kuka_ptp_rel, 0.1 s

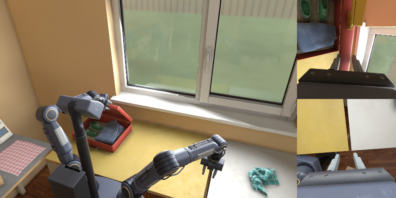R joints -65 -15 -100 84 -26 85 -36, 279 -541 203, 0 10 -99, 1 -99 -10, 44. L joints -35 4 -25 99 -31 39 109, 538 223 307, 70 -2 -72, 72 -2 70, 35. Torso joints 419. Base. Camera -674 -630 1245, 78 35 -52, 39 -92 -3

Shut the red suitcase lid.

L: PTP_REL {A1 -0.40, A2 -2.08, A3 0.26, A4 3.52, A5 -3.29, A6 -1.42, A7 3.19}
